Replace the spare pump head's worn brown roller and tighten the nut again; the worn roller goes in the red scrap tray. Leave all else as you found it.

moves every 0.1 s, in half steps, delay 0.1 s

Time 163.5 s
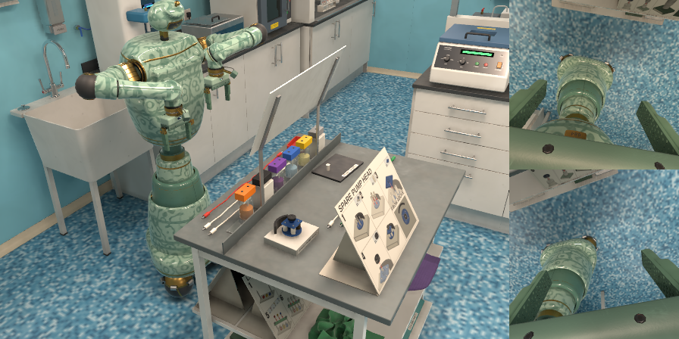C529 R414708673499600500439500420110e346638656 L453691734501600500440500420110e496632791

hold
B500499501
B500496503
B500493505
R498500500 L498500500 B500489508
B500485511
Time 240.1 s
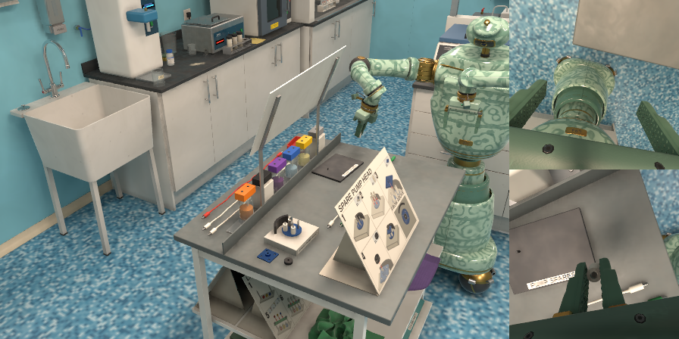C529 R600726717480596517567501574015e610671780 L701716700500600499416500554110e758651658

R589470557502520498500
R587470557500520498500
R583472555500518498500
R570476547502516498500
R552482534502512498500
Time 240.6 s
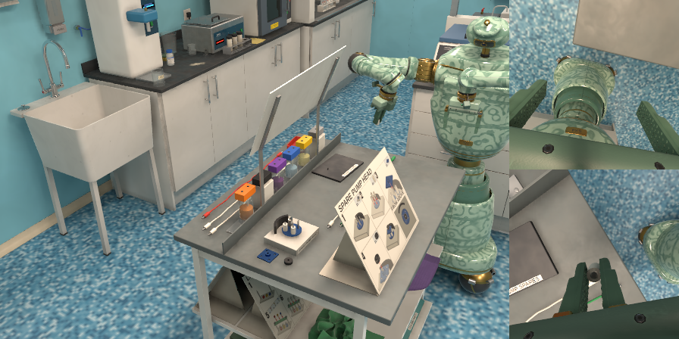C529 R623719732483596520579501561015e610669789 L701716700500600499416500554110e758651657

R532488519502508498500
R515496508
R506498503
hold
hold
hold
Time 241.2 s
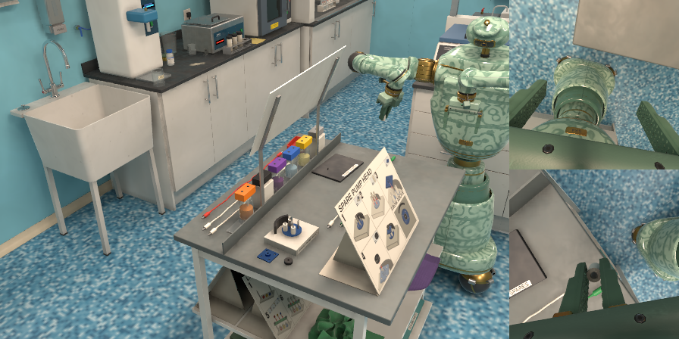C529 R630716736485596522583500557015e610668790 L701716700500600499416500554110e758651658

B500498501
B499495501
B498492502
B498489503
B498486504
B497484505
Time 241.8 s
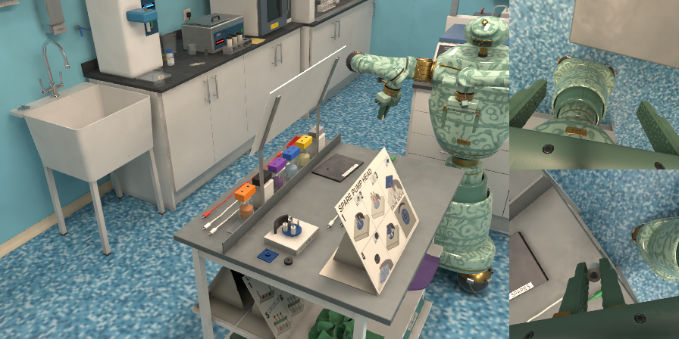C529 R628716738485596522582500557015e608668792 L699716702500600499415500553110e757651660

B496481506
B496478506
B495475507
B495473508
B495471508
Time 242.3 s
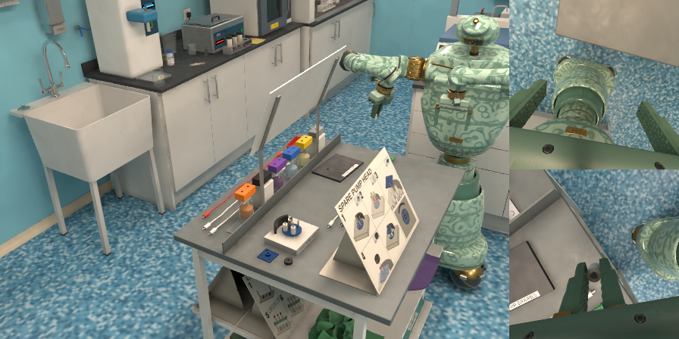C529 R621716743484596522581500559015e600668796 L693716708500600499414500551110e751651667

B494469509
B493466510
B493464510
B493461511
B493459512
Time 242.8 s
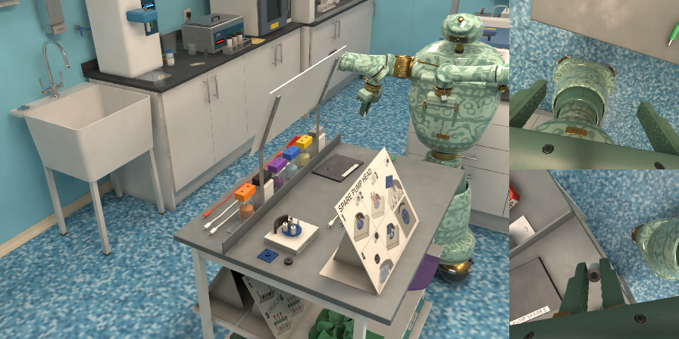C529 R611716749483596521579500561015e586668803 L684716717500600499413500549110e742651679

B493458512
B492456513
B491454513
B491452514
B491451514
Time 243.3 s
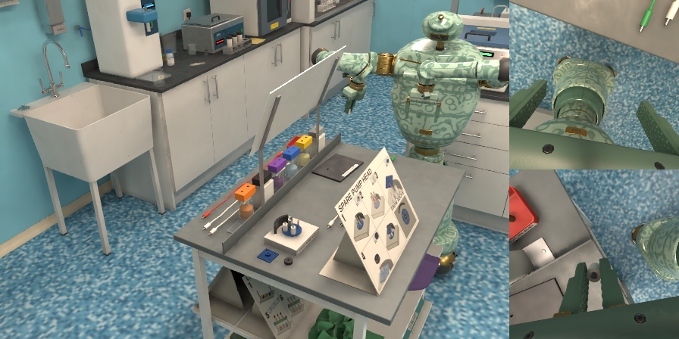C529 R594716759482596521576500565015e568668811 L668716731500600499410500544110e730651694

B491449514
B491448515
B491448515
B490446515
B490445516
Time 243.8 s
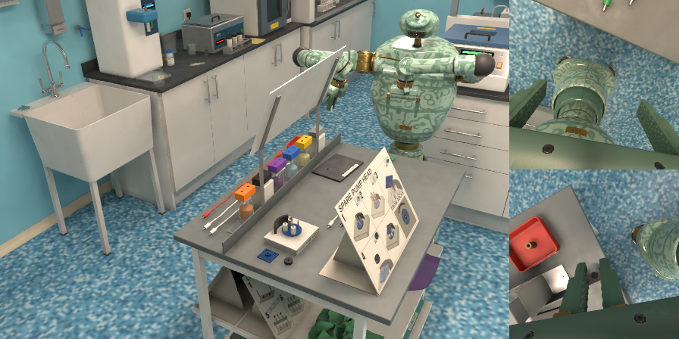C529 R575716769481596520572500569015e546668819 L650716745500600499408500540110e714651711

B490444516
B490444516
B490444516
B490444516
B490443516
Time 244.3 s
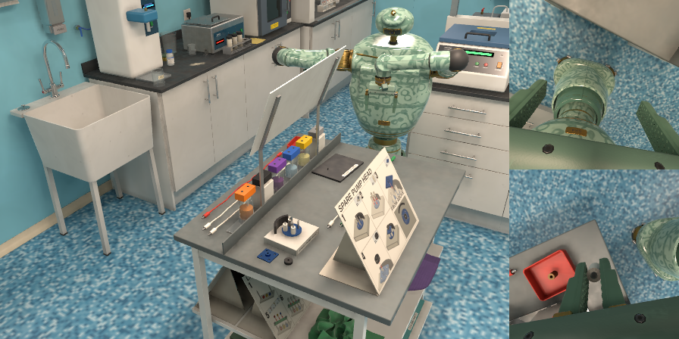C529 R555716778480596519569500573015e522668827 L632716757500600499406500535110e695651729

B490443516
B490443516
B490444516
B490444516
B490444516
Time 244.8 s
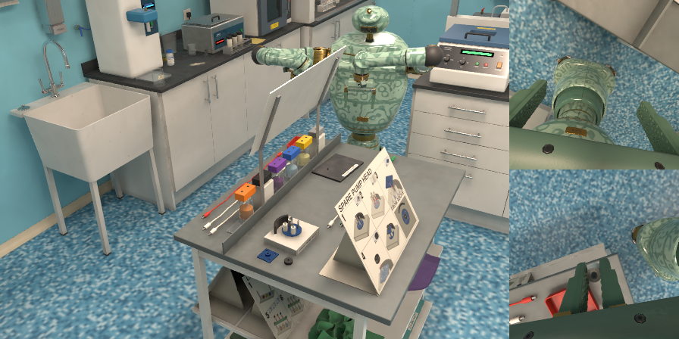C529 R531716787479596517564500577015e497668834 L609716772500600499404500529110e675651746

B490445516
B490446516
B490448515
B491449514
B491450514
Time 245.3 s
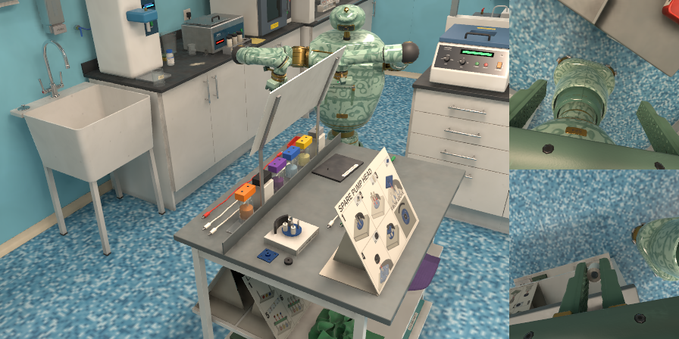C529 R508716794478596516559500581015e472668839 L587716783500600499403500523110e656651762

B491451514
B491452514
B492454513
B492455513
B492458512
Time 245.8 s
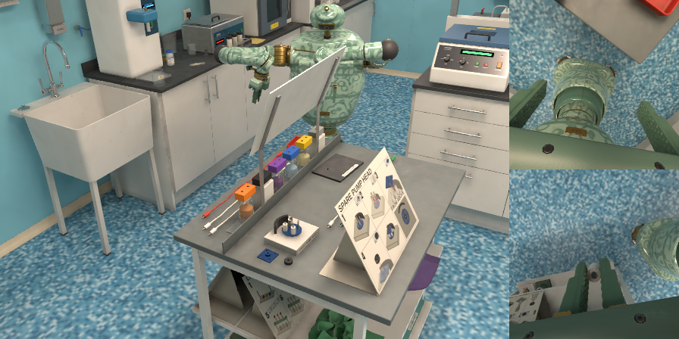C529 R488716800477596515555500583015e450668842 L568716793500600499402500518110e637651775

B493460512
B493462511
B493464510
B494466509
B494468509
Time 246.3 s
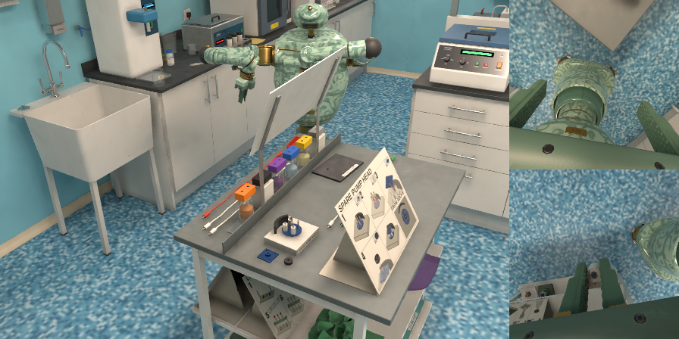C529 R472716803477596514552500586015e432668844 L552716799500600499401500514110e621651784

B495471509
B495473508
B495476507
B496478506
B497481505
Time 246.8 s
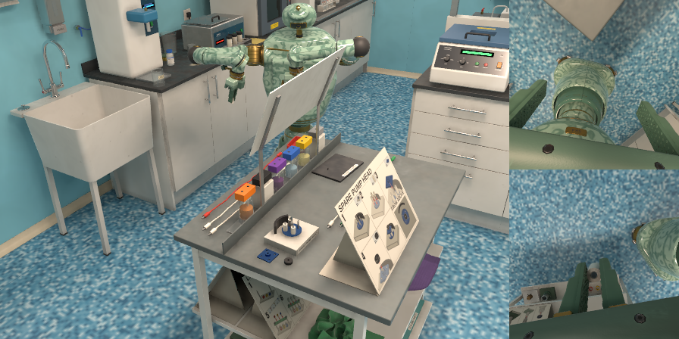C529 R460716805476596513549500587015e418668844 L540716804500600499401500511110e610651791

B497484504
B497487504
B498490503
B499492502
B499495502
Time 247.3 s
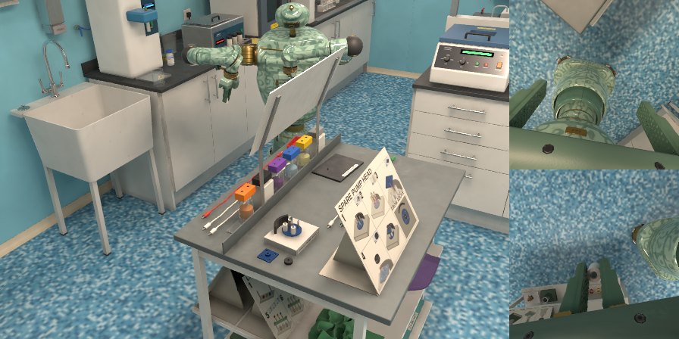C529 R453716806476596513548500588015e411668845 L533716806500600499400500509110e604651794

hold
B500498501
B502495502
B504492503
B505489505
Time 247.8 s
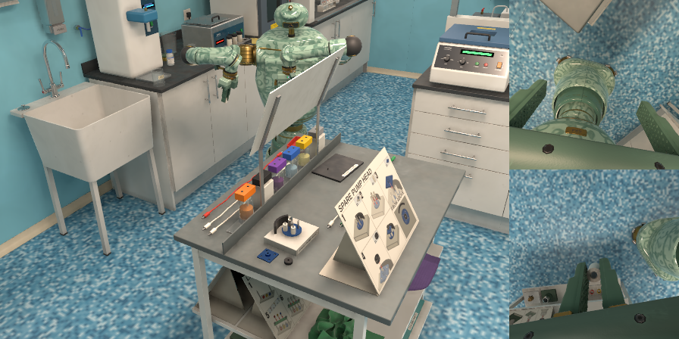C529 R453716806476596513547500588015e409668844 L532716806500600499400500509110e602651795

B506485507
B508482509
B510478511
B511475512
B513471513
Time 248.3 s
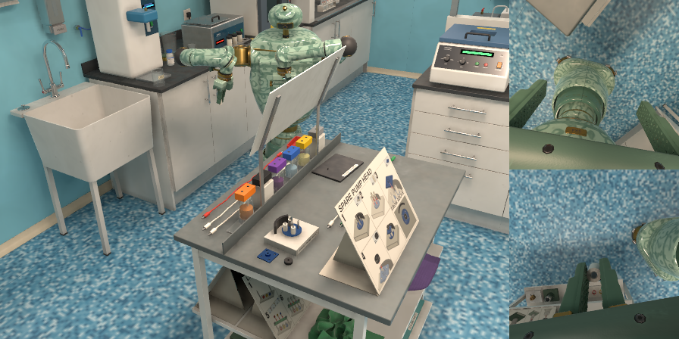C529 R446716800476596512545500589015e402668837 L526716803500600499400500506110e596651793

B515468515
B516465517
B517462518
B518459519
B519457521
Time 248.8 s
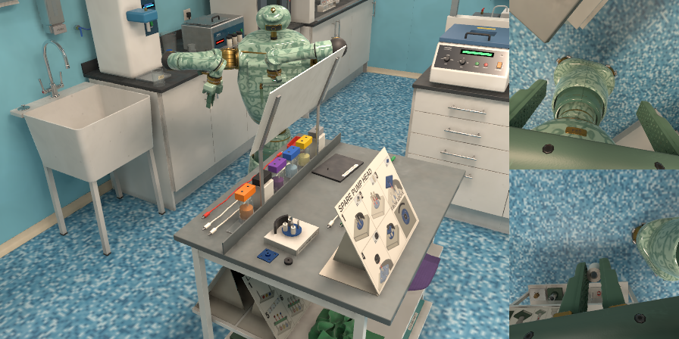C529 R433716788475596511540500592015e388668823 L513716796500600499400500500110e584651790

B521454522
B522452523
B523449525
B524447526
B526444526
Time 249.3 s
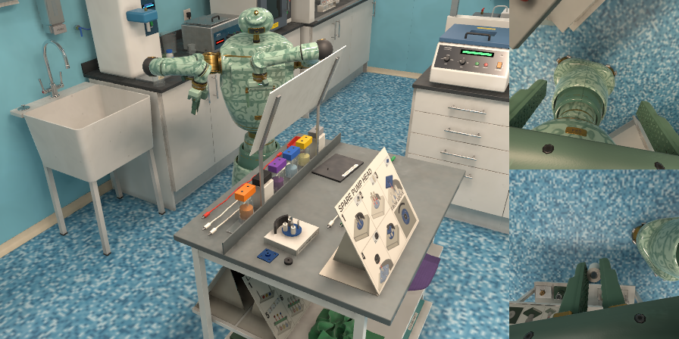C529 R419716773474596509533500594015e369668802 L498716786500600499400500493110e567651785

B526443526
B527441528
B528440530
B529438530
B529438530
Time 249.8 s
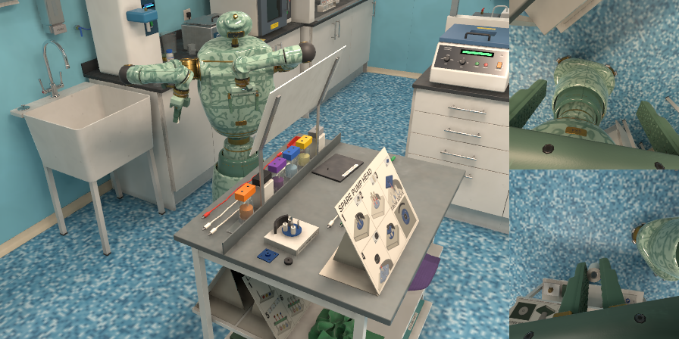C529 R399716747474596506522500598015e348668773 L476716769500600499402500482110e547651776

B530435531
B530435531
B530434531
B530435531
B531435531
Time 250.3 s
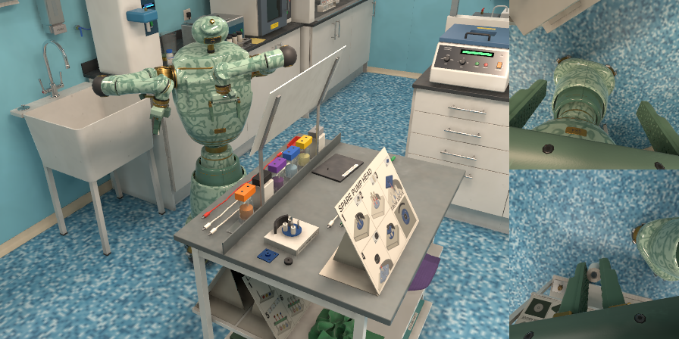C529 R381716718473596503511500599015e328668738 L455716748500600499404500471110e525651764

B531434532
B531433532
B530435531
B530435531
B530435531
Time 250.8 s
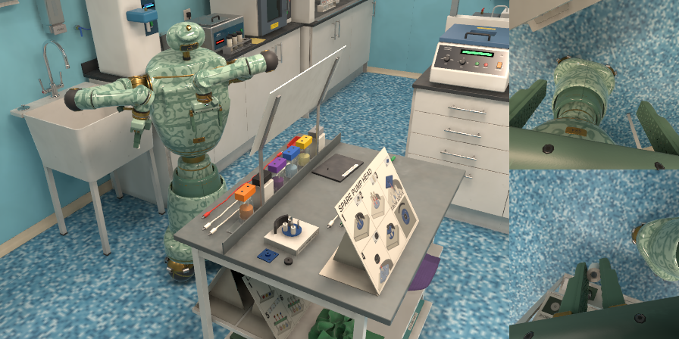C529 R367716687473596500499500600015e312668701 L437716725501600499408500460110e505651749

B530435531
B529437530
B529438530
B528440529
B527441528
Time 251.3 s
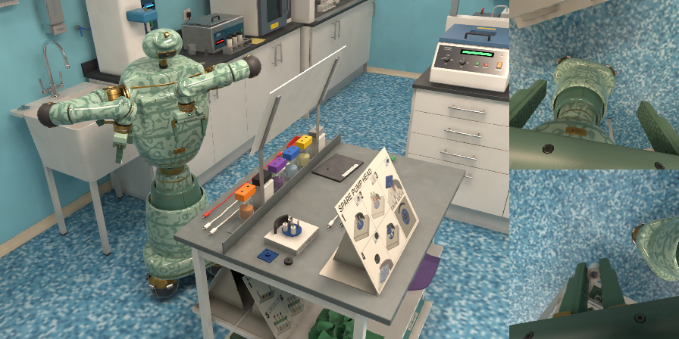C529 R357716655473596497488500599015e300668663 L422716702501600499413500450110e486651732

B526443527
B526444527
B525447526
B523450524
B522451523
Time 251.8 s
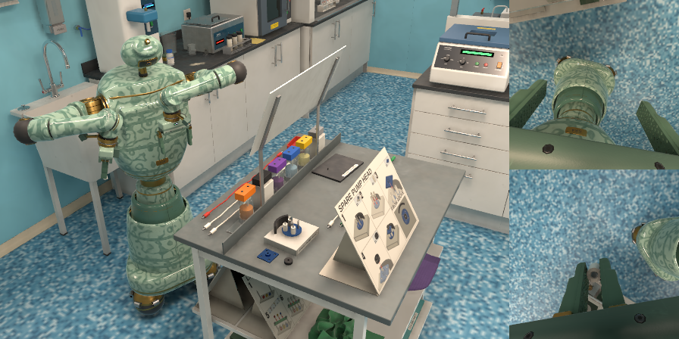C529 R351716626474596494478500598015e294668628 L411716679501600500419500442110e472651716

B521454522
B520456521
B518459519
B517462518
B516465517
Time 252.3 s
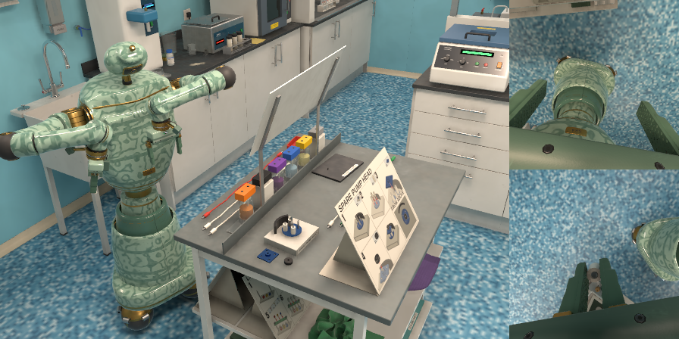C529 R348716603474596492471500596015e291668600 L404716660501600500424500436110e462651702

B514468515
B513471514
B511475512
B509479510
B508482509
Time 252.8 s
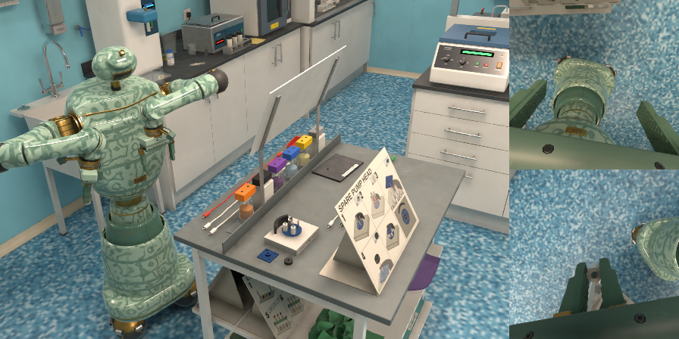C529 R347716587475596491466500594015e290668581 L400716647501600500427500431110e455651692

B507485507
B505488505
B504492504
B502495502
B501498502
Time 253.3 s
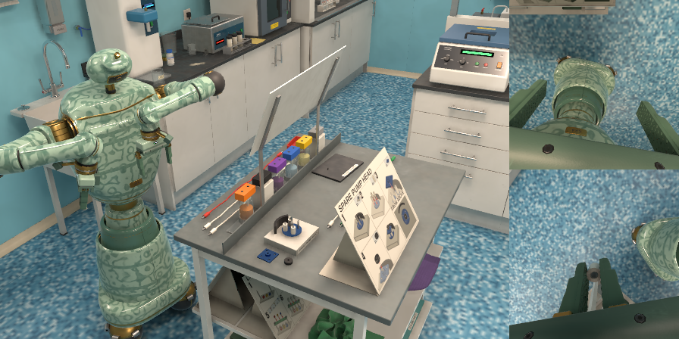C529 R347716580475596490463500593015e290668573 L398716641501600500429500430110e453651688

B500496504
B500493508
B501488513
B502484519
B502479524
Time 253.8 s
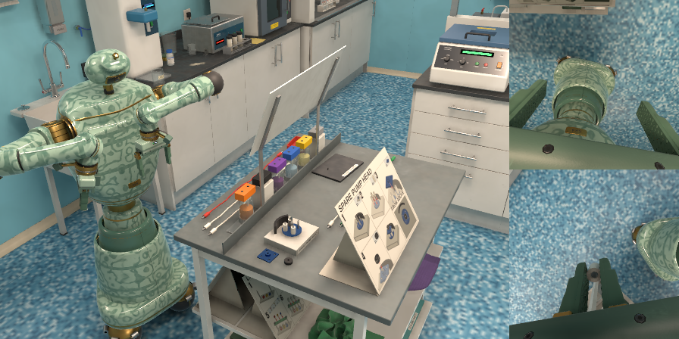C529 R348716578475596489461500592015e291668569 L398716640501600500431500428110e451651688

B502475528
B503471533
B504468537
B505464541
B505460546
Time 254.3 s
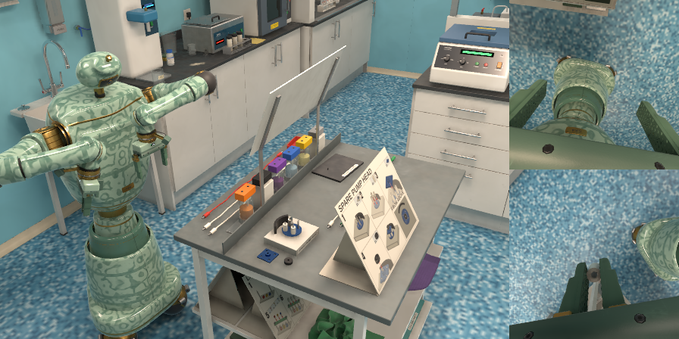C529 R353716569476596487451500587015e298668554 L396716636501600500439500421110e444651689

B505456550
B506453553
B507450557
B507448560
B508445563
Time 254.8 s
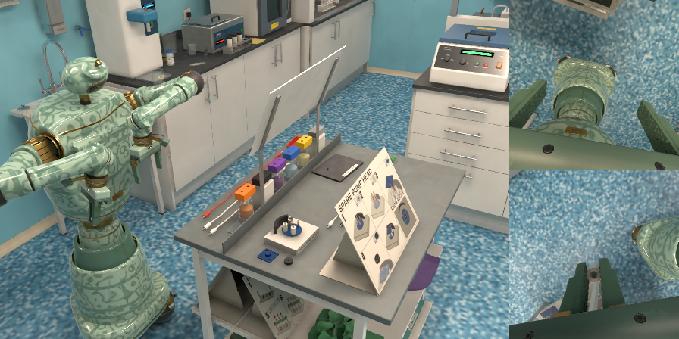C529 R365716555479596483436500577015e313668530 L394716629501600500455500411110e431651690

B508443565
B508441568
B509440568
B509438570
B509436572
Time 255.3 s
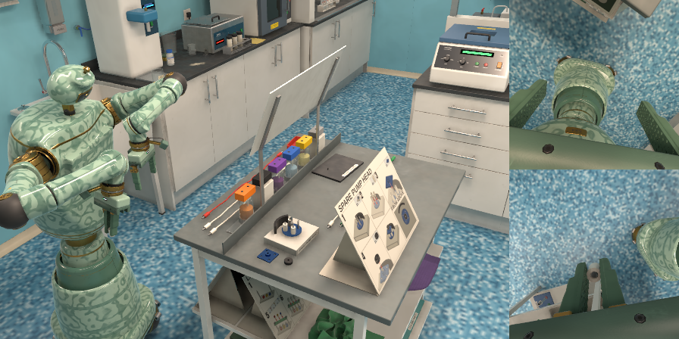C529 R380716542483596479421500561015e338668504 L393716620501600500475500403110e415651687

B509436573
B510435574
B510436574
B510436574
B510436574
